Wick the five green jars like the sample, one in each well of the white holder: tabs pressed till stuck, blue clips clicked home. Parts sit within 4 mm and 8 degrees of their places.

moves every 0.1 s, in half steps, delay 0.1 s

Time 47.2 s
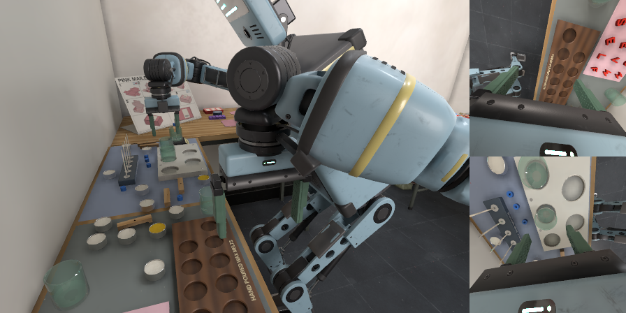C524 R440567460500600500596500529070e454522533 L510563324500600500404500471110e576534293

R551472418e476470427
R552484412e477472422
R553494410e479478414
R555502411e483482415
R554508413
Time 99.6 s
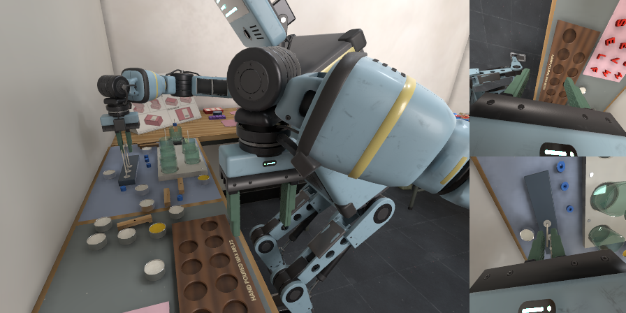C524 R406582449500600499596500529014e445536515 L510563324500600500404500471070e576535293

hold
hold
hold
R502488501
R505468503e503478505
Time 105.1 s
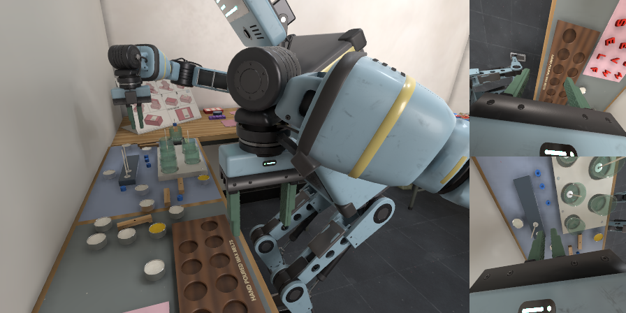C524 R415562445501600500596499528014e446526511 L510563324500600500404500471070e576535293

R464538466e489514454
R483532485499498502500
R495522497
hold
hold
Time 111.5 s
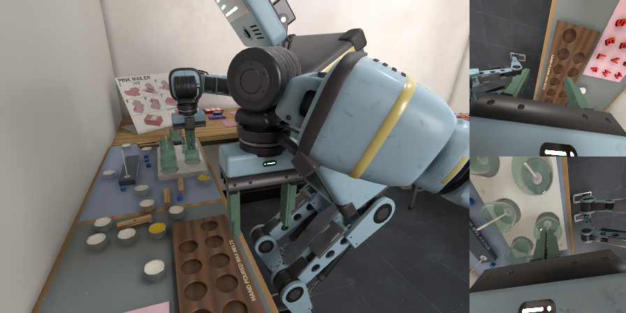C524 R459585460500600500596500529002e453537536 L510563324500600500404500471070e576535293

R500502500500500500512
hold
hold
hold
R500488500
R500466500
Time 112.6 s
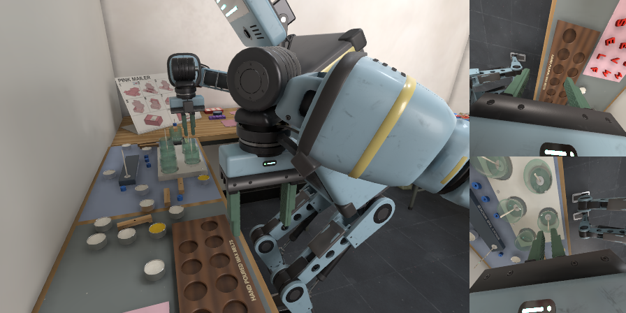C524 R457567459500600500596500529014e453527533 L510563324500600500404499471070e576535293

R425468453
R419482447
R417492447e482488443
R417500447e488476445
R415502446e489474439
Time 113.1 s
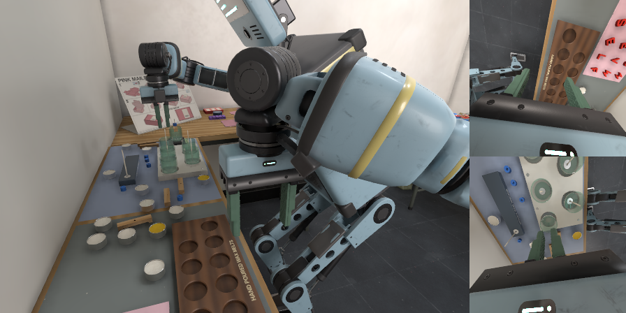C524 R437560445501600500596499529014e447523518 L510563324500600500404500471070e576535293

R415508446
R415516446
R423526453499502502500
R438534461
R459536475
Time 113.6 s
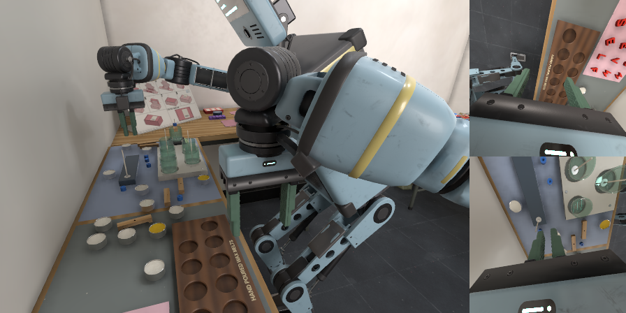C524 R416563432501600500596499528014e445523500 L510563323500600500404500471070e576535293

R480532489
R495522497
hold
hold
hold
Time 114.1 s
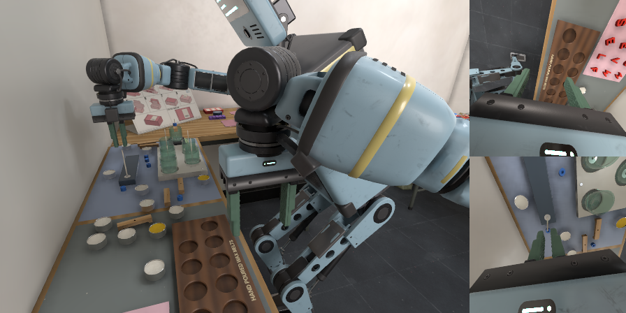C524 R412569429500600500596500528014e444526498 L510563324500600500404500471070e576535293

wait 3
R500510500
R501520502500498500500
R501536502
R500544500
R500544500
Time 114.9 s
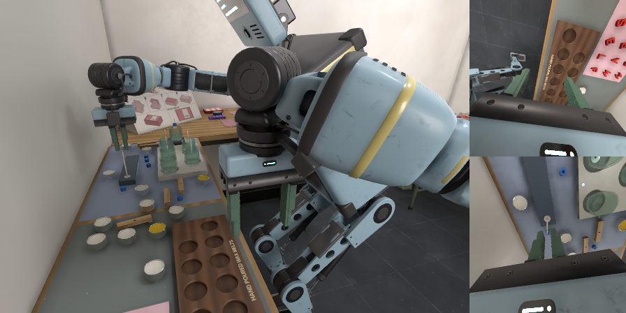C524 R412575429500600500596500529014e444529499 L510563324500600500404500471070e576535293

R500536500
R500526500
R500516500
hold
R500502500
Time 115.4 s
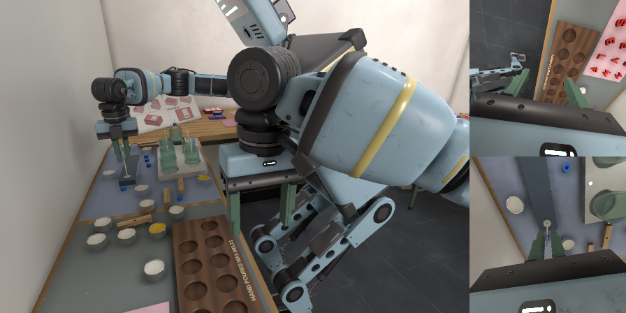C524 R412582429500600500596500529014e443532499 L510563324500600500404500471070e576535293

hold
hold
R500500500500500500486
hold
hold
hold
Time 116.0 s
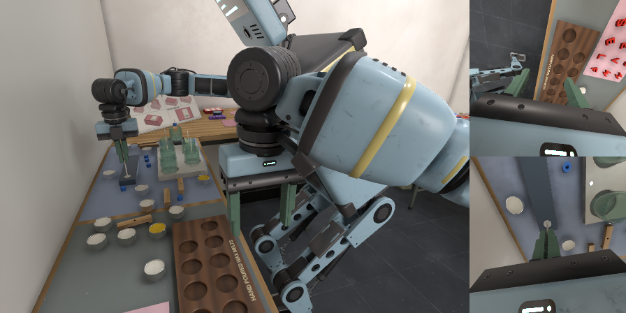C524 R412582429500600500596500529002e443532499 L510563324500600500404500471070e576535293

R502488501
R503468503
R518452509
R541446517
R561446527
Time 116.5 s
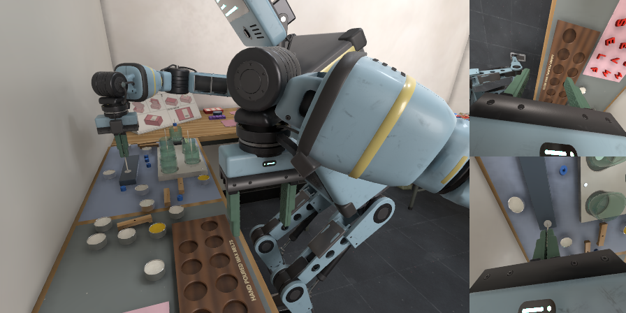C524 R415575431500600500596500529002e444528503 L510563323500600500404500471070e576535293

R572452532e511472551
R578462533e512474549
R584470535e512480547
R580484534
R569502529501502498500
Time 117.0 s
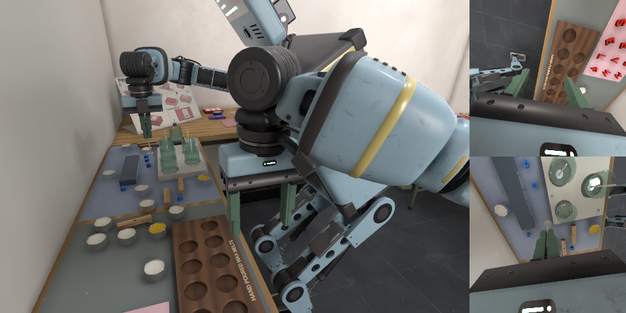C524 R435564439499600500596501529002e447523516 L510563324500600500404500471070e576535293

R547514519
R522520510
R505518503
R500510500
hold
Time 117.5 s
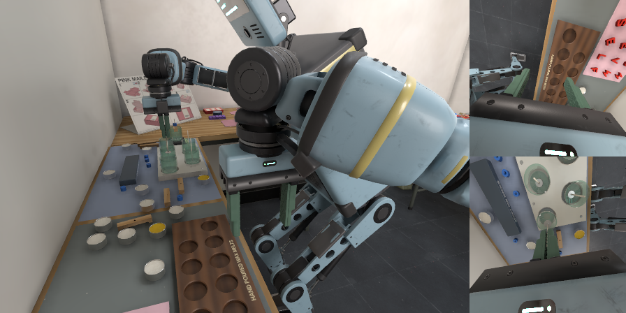C524 R443568443500600500596500528002e448525519 L510563324500600500404500471070e576535293

hold
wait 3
R499506498
R495516495
R497528497
R498536499
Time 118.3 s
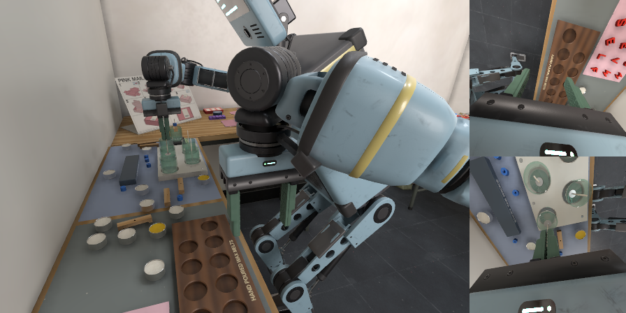C524 R443570442500600500596500528002e447526518 L510563324500600500404500471070e576535293

R500544500
R502552501
R500546500
R500534500e499510502
R500522500
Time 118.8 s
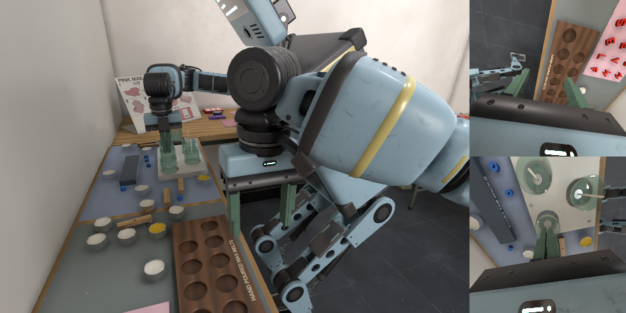C524 R443582442500600500596500528002e447532519 L510563324500600500404500471070e576535293

R500512500
R500508500
R500506500
hold
R500502500
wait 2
R500502500500500500512
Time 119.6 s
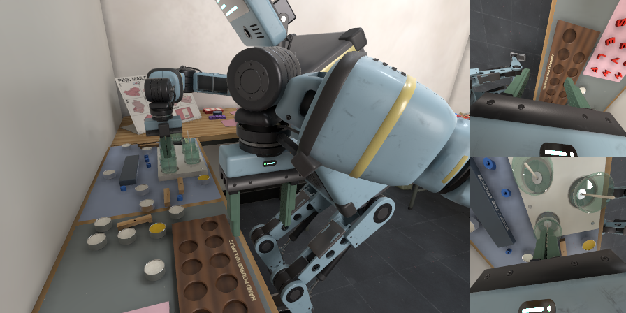C524 R443584442500600500596500528002e447532519 L510563324500600500404500471070e576535293

hold
hold
hold
R500488500
R500466500
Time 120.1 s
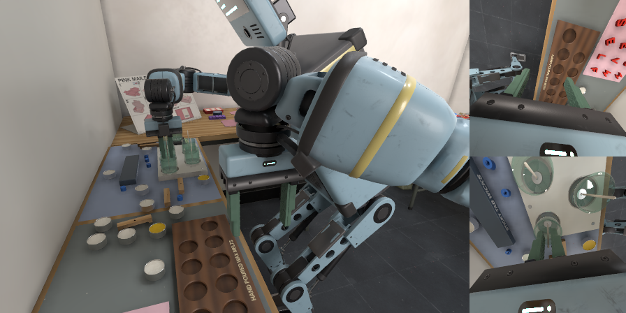C524 R443584442500600500596500528014e447532519 L510563324500600500404500471070e576535293

R500450500
R500442500
R500454500
R500478500
R500496500
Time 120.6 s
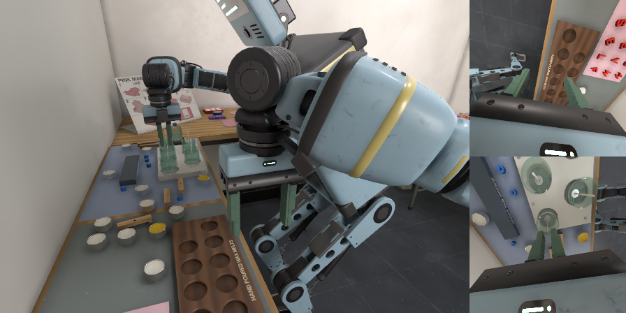C524 R443572442500600500596500528014e447527519 L510563324500600500404500471070e576535293

hold
hold
R510496484500500500509
R519494466
R530510448e490496452
R539534438e489502441
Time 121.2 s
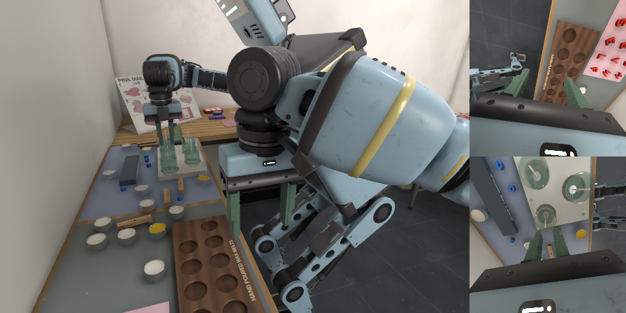C524 R446572438500600500596500528023e446526512 L510563324500600500404500471070e576535293

R542552435500502500500
R542560437
R534562449
R525556461498502501500
R512542478
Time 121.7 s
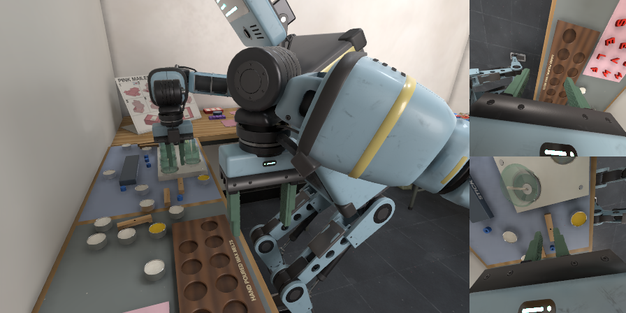C524 R456586422500600500596500527023e443532497 L510563323500600500404500471070e576535293

R504528493500502500500
R500514500
R500506500
hold
hold
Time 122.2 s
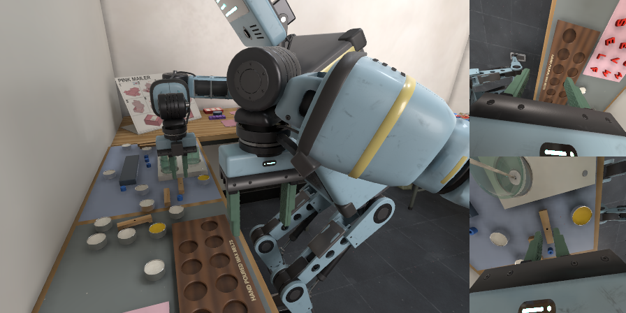C524 R457592420500600500597500526023e443535496 L510563324500600500404500471070e576535293

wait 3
R500508500500502500500
R500518500500504500500
R500528500
R501532498
R501526498
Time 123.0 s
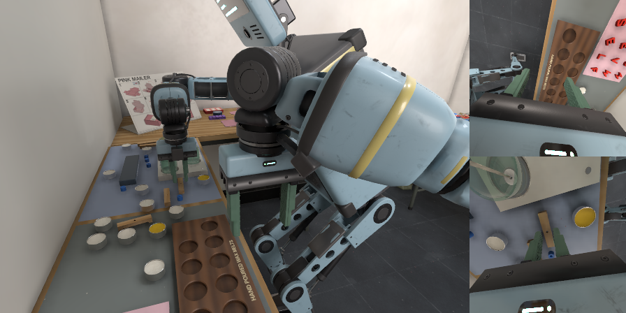C524 R457597420500600500597500524023e443538495 L510563324500600500404500471070e576535293

R500516500
hold
R499502502
hold
hold
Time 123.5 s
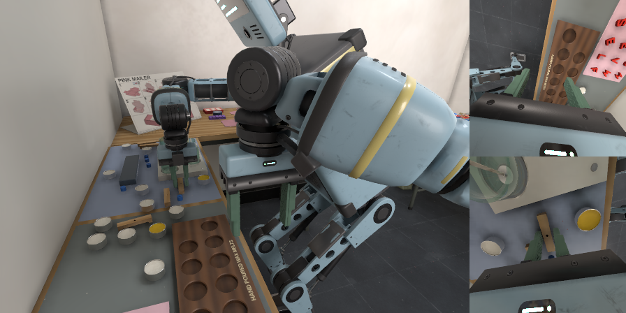C524 R457599420500600500597500524023e443539496 L510563324500600500404500471070e576535293

R501500498500500500484
hold
R500500500
hold
R500496500
R500476500
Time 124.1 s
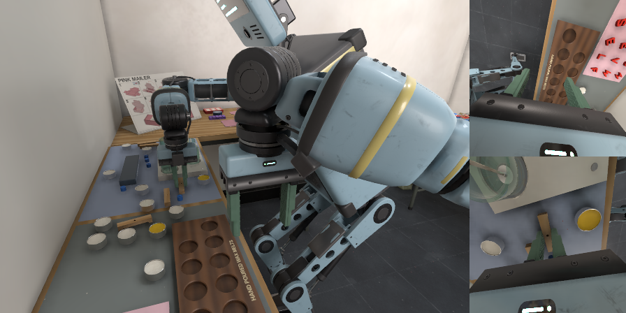C524 R457599420500600500597500524015e443539495 L510563324500600500404500471070e576535293

R499450502
R501424513e502454515
R502410525e504444530
R502408546
R506414564501498498500
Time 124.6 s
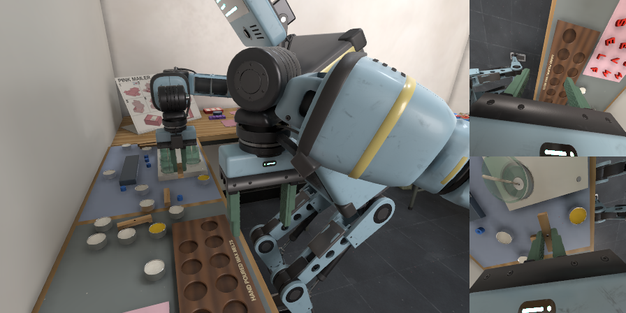C524 R457582424500600500597501525015e444528502 L510563323500600500404500471070e576535293

R506428580501496498500
R507442591
R509456600500498500500
R508472603
R507498591502498499500e534504590
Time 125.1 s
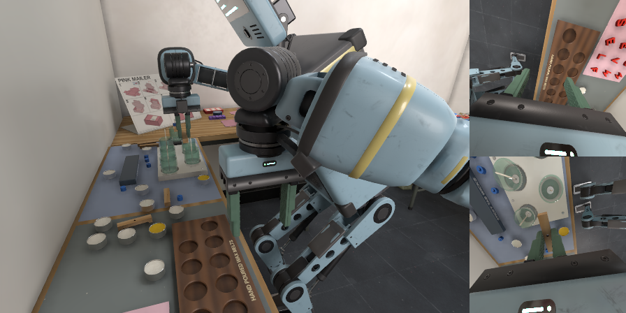C524 R459565450500600499596501527015e450523526 L510563324500600500404500471070e576535293

R506518572502496499500
R503526542
R502524517500498500500
R499516502500498500500
R500506500
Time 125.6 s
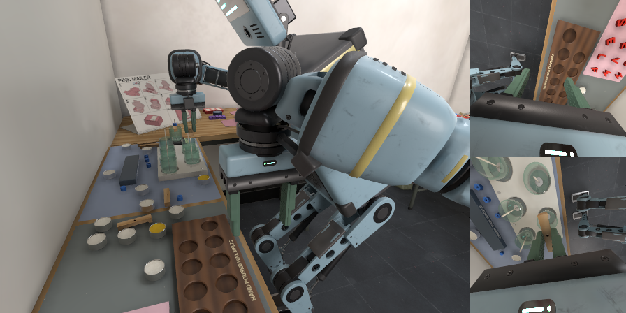C524 R460569460500600500596500529015e455526537 L510563324500600500404500471070e576535293

hold
hold
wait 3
R498506499
R498512499
R498520499
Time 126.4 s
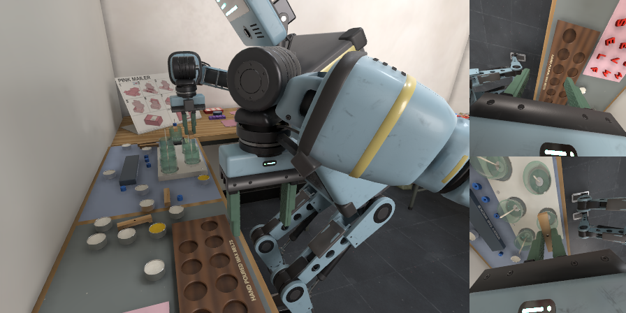C524 R460571460500600500596500529015e454527537 L510563324500600500404500471070e576535293

R500526500
R500534500
R500540500
R500540500
R500534500
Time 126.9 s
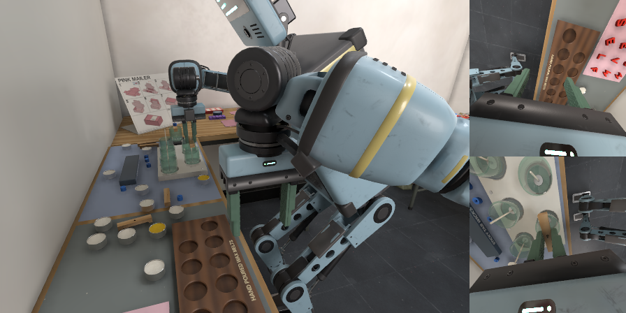C524 R460580460500600500596500529015e454532537 L510563324500600500404500471070e576535293

R500522500
R500514500
R500510500
R500506500
hold
